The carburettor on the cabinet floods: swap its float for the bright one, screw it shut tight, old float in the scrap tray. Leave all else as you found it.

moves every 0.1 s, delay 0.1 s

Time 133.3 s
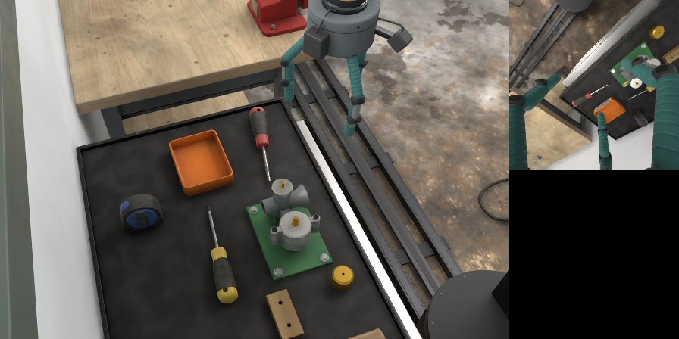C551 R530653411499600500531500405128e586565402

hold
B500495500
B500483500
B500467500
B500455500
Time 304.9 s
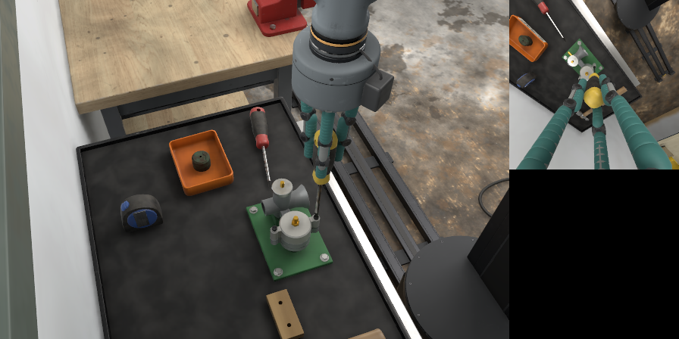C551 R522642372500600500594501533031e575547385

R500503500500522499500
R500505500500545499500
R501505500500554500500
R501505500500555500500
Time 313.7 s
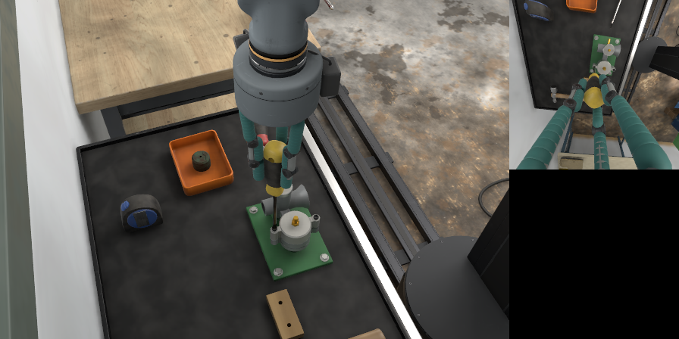C551 R504641366499600501536500593031e559562386

R499502500500524500500
R498503500500549500500
R499503500500558500500
R499502500501559500500
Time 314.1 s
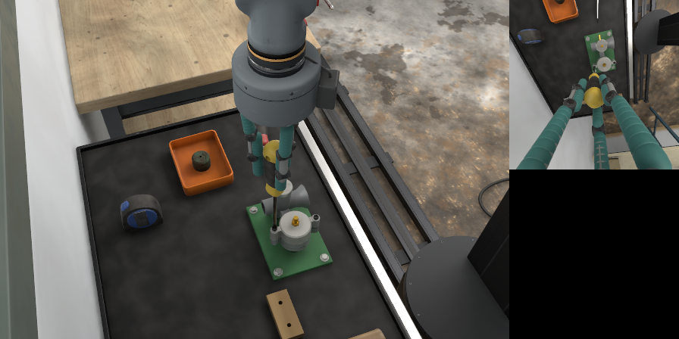C551 R504641366500600501581500558031e559563385

R499502500501559500500
R499502501500559500500
R500502501500558500500
R500502500500558500500
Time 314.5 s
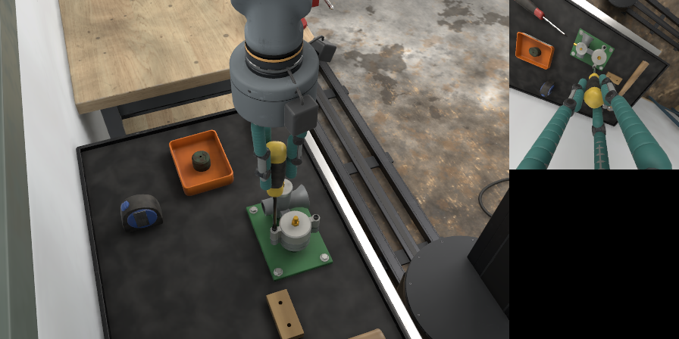C551 R504641366501600500599499485031e559564384

R500502500501558500500
R500502500501558500500
R500502500500559500500e504504494
R500502500500559500500
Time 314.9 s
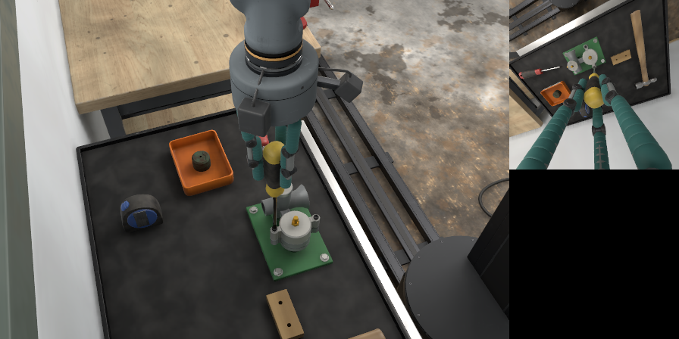C551 R504641366501600499542499409031e560565382

R501502500501559500500
R501502499501558500500
R501502500500558500500
R500502499500558500500e504508495
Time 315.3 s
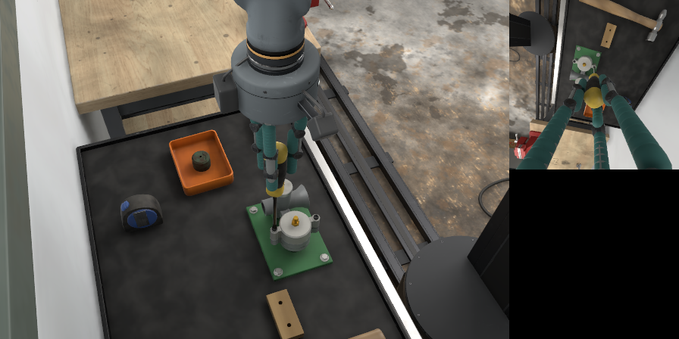C551 R504641366500600499456499410031e562567380

R500502499500558500500
R500502499501559500500
R500502499501558500500
R500502499500558500500e502512495
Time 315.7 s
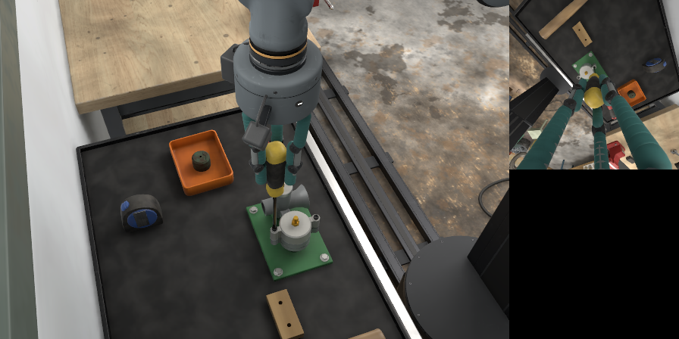C551 R504641366499600499403499476031e563570378

R500502499500558500500
R499502499501559500500
R499502499501559500500
R499502499500558500500
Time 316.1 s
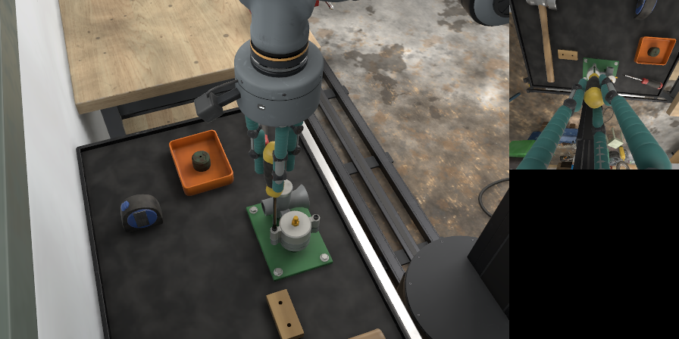C551 R504641366499600500420499560031e562575377

R499502500500558501500e499517496
R499502500500555501500
R499502499500535500500
R499502500500512500500
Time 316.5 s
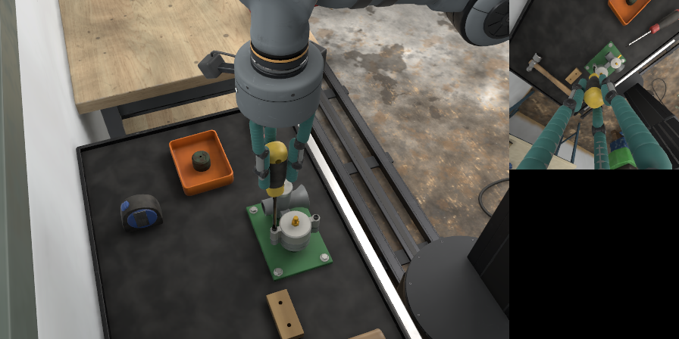C551 R504641366499600501480499598031e561580376

R499502500
hold
hold
R500498499
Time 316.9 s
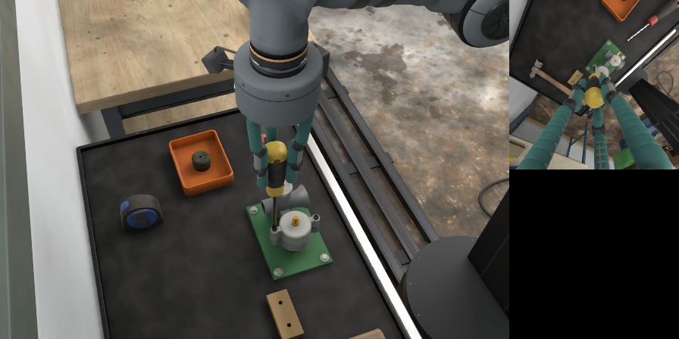C551 R504641366499600500482499598031e561580376

R500494500500496500500
R500494501500475500500
R501497501500453500500
R501499500500444500500
